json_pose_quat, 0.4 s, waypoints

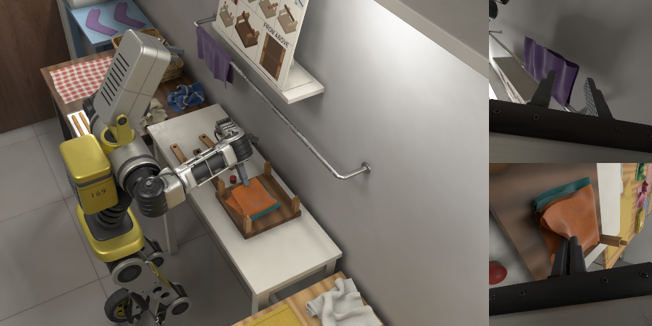R 431 -85 73, -1 -73 -69, -1 -69 73, 2. L 447 483 268, 70 -71 0, 71 70 0, 44. Base. Camera -246 -1232 1485, 36 61 -70, 87 -49 1
{"right": {"position": [0.431, -0.085, 0.073], "rotation": [0.395, 0.919, -0.005, -0.003], "gripper": 0.002}, "left": {"position": [0.447, 0.483, 0.268], "rotation": [0.650, 0.273, 0.654, -0.275], "gripper": 0.044}, "base": [0.000, 0.000, 0.000]}

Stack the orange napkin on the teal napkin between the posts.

{"right": {"position": [0.430, -0.080, 0.059], "rotation": [0.404, 0.915, -0.006, -0.003], "gripper": 0.000}}
